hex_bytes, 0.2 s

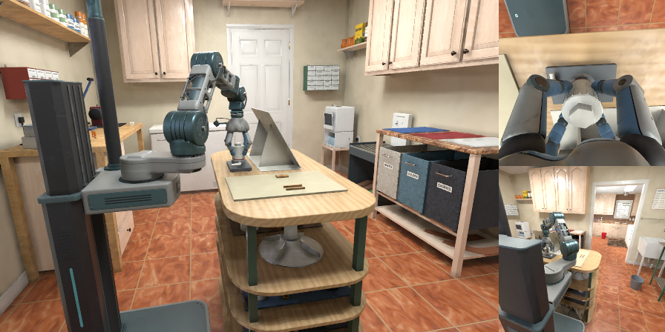R -59 275 1371, 0 100 0, 61 0 79, 52, tips 0 -35 156, 36 0 157, 0 36 157, -35 0 157. Base. Camera 356, -1 25 97, 100 2 0

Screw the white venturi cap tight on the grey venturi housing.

8007FF7F57F07FFDB6C4F800800800800800800800800800800800800800800800
